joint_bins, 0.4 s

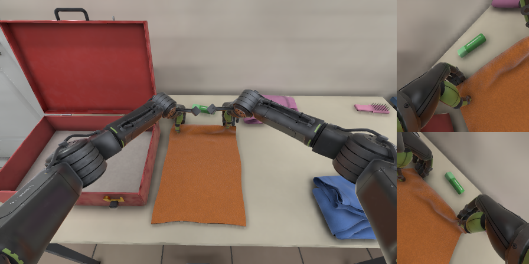R joints 67 25 -79 70 43 -55 47, 640 -113 56, 1 0 -100, 99 14 1, 0, tips 14 39 124, 22 53 126, 3 53 126, -13 47 122, -28 49 110. L joints 62 10 -68 47 41 -50 31, 674 78 15, -1 0 -100, -98 18 1, 42, tips 15 -18 124, 21 -75 126, 4 -75 126, -13 -76 122, -28 -78 109. Torso joints 423. Base. Head 0 48. Camera 103 0 610, 67 0 -74, 0 -100 0

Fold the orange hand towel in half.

128 128 128 127 128 128 128 0 128 128 128 128 128 128 128 128 128 128 128 128 128 128 128 128 128 128 127 128 128 127 101 128 125 128 128 131 128 128 129 128 128 131 128 128 130 128 128 128 128 128 128 128
